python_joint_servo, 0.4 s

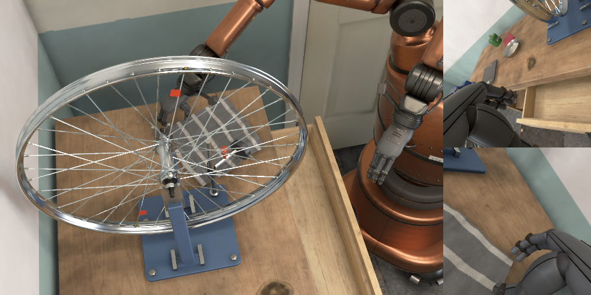R joints 63 54 36 70 104 -25 -144, 515 -599 933, -1 2 -100, 84 -55 -2, 43, tips 13 12 104, 20 67 105, 6 67 105, -8 33 56. L joints -87 53 -65 121 41 13 -3, 427 -43 1090, 0 0 -100, -100 0 0, 81, tips 13 10 103, 18 -89 104, 3 -89 105, -11 -90 102. Torso joints 197. Camera 1194 105 2245, -43 -35 -83, -57 82 -5
right.servo_j([1.105, 0.942, 0.633, 1.219, 1.817, -0.443, -2.519])
right.gripper.move(0.043)
right.move_thumb(0.013, 0.012, 0.104)
right.move_index(0.020, 0.067, 0.105)
right.move_middle(0.006, 0.067, 0.105)
right.move_ring(-0.008, 0.033, 0.056)
left.servo_j([-1.520, 0.919, -1.135, 2.116, 0.724, 0.224, -0.054])
left.gripper.move(0.081)
left.move_thumb(0.013, 0.010, 0.103)
left.move_index(0.018, -0.089, 0.104)
left.move_middle(0.003, -0.089, 0.105)
left.move_ring(-0.011, -0.090, 0.102)
torso.move(0.197)

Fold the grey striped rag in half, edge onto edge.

right.servo_j([1.119, 1.037, 0.730, 1.052, 1.904, -0.512, -2.777])
right.gripper.move(0.042)
right.move_thumb(0.013, 0.011, 0.104)
right.move_ring(-0.008, 0.034, 0.055)
left.servo_j([-1.521, 0.920, -1.136, 2.115, 0.724, 0.226, -0.053])
